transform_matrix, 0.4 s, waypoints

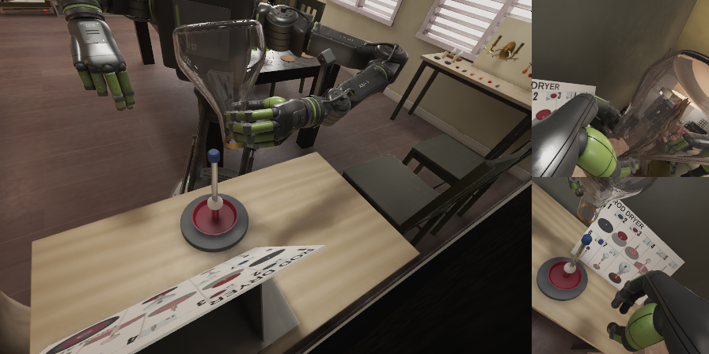R 445 -54 1087, 0 -1 -100, 74 67 -1, 19, tips 15 30 124, 24 64 125, 6 64 125, -10 40 66, -21 39 59. L 470 188 1125, 7 -99 -14, -97 -4 -22, 49, tips 17 -13 124, 20 -78 126, 4 -75 125, -13 -74 121, -28 -72 109. Base. Camera 869 276 1379, -70 -1 -71, -15 98 13
right matrix: -0.669 0.743 -0.002 0.445 0.743 0.669 -0.013 -0.054 -0.008 -0.010 -1.000 1.087; gripper: 0.019; thumb: 0.015 0.030 0.124; index: 0.024 0.064 0.125; middle: 0.006 0.064 0.125; ring: -0.010 0.040 0.066; little: -0.021 0.039 0.059
left matrix: -0.215 -0.974 0.074 0.470 -0.155 -0.041 -0.987 0.188 0.964 -0.224 -0.142 1.125; gripper: 0.049; thumb: 0.017 -0.013 0.124; index: 0.020 -0.078 0.126; middle: 0.004 -0.075 0.125; ring: -0.013 -0.074 0.121; little: -0.028 -0.072 0.109
base: 0.000 0.000 0.000

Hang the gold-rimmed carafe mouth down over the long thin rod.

right matrix: -0.669 0.743 -0.001 0.445 0.743 0.669 -0.012 -0.054 -0.008 -0.009 -1.000 1.088; gripper: 0.020; middle: 0.006 0.063 0.126
left matrix: -0.042 -0.999 0.031 0.484 -0.011 -0.031 -0.999 0.157 0.999 -0.043 -0.010 1.118; gripper: 0.034; thumb: 0.022 -0.059 0.108; index: 0.020 -0.055 0.120; middle: 0.004 -0.061 0.120; ring: -0.012 -0.070 0.121
